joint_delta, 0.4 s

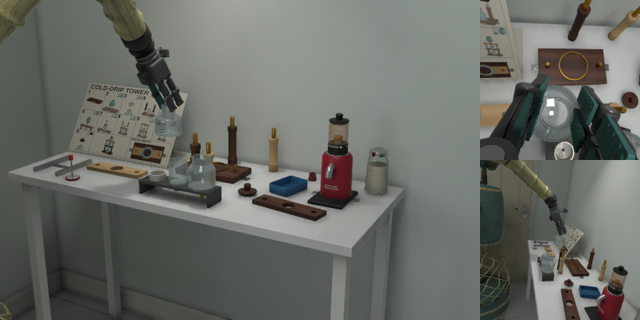R joints 141 22 43 111 103 41 60, 759 -20 249, 45 13 -88, 28 -96 0, 37. Torso joints 510. Camera 122 -1739 631, 43 85 -30, 89 -45 0

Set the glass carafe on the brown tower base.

R428475515359536526422494
